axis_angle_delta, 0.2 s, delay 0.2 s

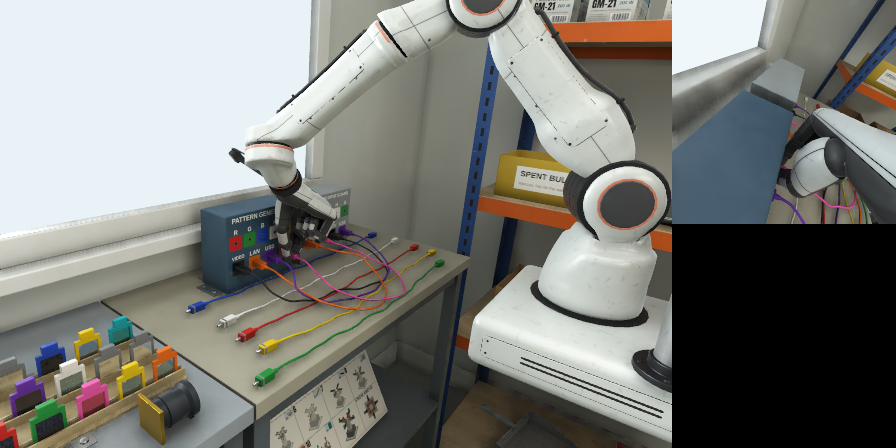R 639 79 65, 20 -2 -98, -8 -100 0, 0, tips 21 52 176, 23 79 178, 9 64 89, -14 62 79, -31 60 71. Base. Camera 6 783 427, 56 -77 -30, -79 -60 6

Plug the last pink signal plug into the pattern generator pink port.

position: 0.3 0.1 0.0; rotation: -0.10 0.12 -0.99 0.5; gripper: 0.0; thumb: 0.4 2.4 -0.9; index: 0.4 -2.4 -1.0; middle: 0.0 -0.1 0.0; ring: -0.1 0.0 0.0; little: 0.0 0.0 0.0
base: 0.0 0.0 0.0
